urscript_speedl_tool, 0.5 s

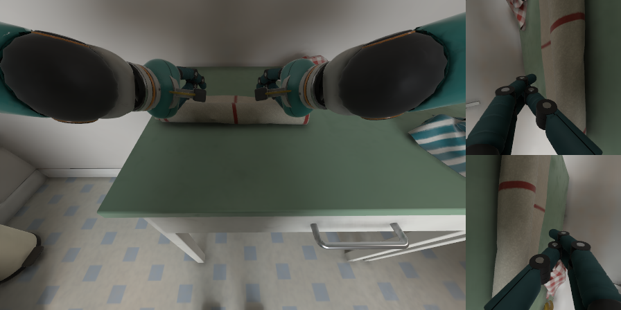R 80 178 347, -27 48 83, -16 -87 46, 0, tips 0 26 140, 12 17 153, -12 18 154. L -87 175 341, 27 48 84, -16 88 -45, 0, tips 0 -28 139, 12 -19 154, -12 -19 153. Base. Head 0 49. Camera 1041, 0 75 66, 100 0 0

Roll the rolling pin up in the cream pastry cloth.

speedl(in_tool([0.005, -0.022, -0.004, 0.00, 0.00, 0.00]), a=5) # right
rq_move(255) # right
set_thumb([0.000, 0.001, -0.001]) # right
set_index([0.000, 0.000, 0.002]) # right
set_middle([0.000, 0.000, 0.000]) # right
speedl(in_tool([0.002, 0.020, 0.005, 0.00, 0.00, 0.00]), a=5) # left
rq_move(255) # left
set_thumb([0.000, 0.006, 0.006]) # left
set_index([0.000, -0.002, 0.000]) # left
set_middle([0.000, -0.002, 0.001]) # left
set_base([0.000, 0.000, 0.000])
set_head([0.00, 0.00])
